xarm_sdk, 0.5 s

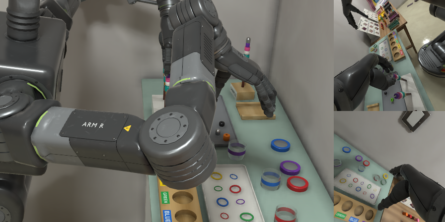R 471 -98 1054, 0 0 -100, 100 0 0, 96, tips 15 -12 123, 21 106 124, 4 106 125, -13 107 122, -28 104 102. L 364 289 961, 0 0 -100, -17 99 0, 21, tips 17 -29 124, 24 -64 125, 7 -66 125, -10 -40 62, -22 -39 56. Base. Camera 235 -1071 1584, 8 87 -48, 100 -7 4
right.set_servo_cartesian([471.1, -98.0, 1054.5, -179.9, 0.1, 90.0])
right.set_gripper_position(850)
right.move_thumb(14.9, -12.0, 123.1)
right.move_index(21.1, 105.6, 124.2)
right.move_middle(3.9, 106.3, 125.3)
right.move_ring(-12.6, 106.7, 121.6)
right.move_little(-28.2, 104.4, 102.2)
left.set_servo_cartesian([364.3, 289.4, 961.0, -179.8, -0.2, -170.5])
left.set_gripper_position(187)
left.move_thumb(16.6, -28.9, 124.1)
left.move_index(24.1, -64.5, 125.1)
left.move_middle(6.6, -65.7, 125.2)
left.move_ring(-10.2, -40.4, 62.0)
left.move_little(-21.5, -39.0, 55.9)
base.move(0.0, 0.0, 0.0)

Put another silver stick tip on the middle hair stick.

right.set_servo_cartesian([471.0, -98.2, 1054.5, -179.9, 0.1, 89.9])
left.set_servo_cartesian([366.6, 292.8, 987.1, -179.8, -0.2, -170.5])
left.set_gripper_position(199)
left.move_thumb(15.1, -28.3, 124.3)
left.move_index(24.1, -65.1, 125.1)
left.move_middle(6.6, -66.0, 125.1)
left.move_ring(-10.1, -40.2, 65.8)
left.move_little(-21.4, -38.6, 60.0)
base.move(-0.1, -0.1, 0.0)
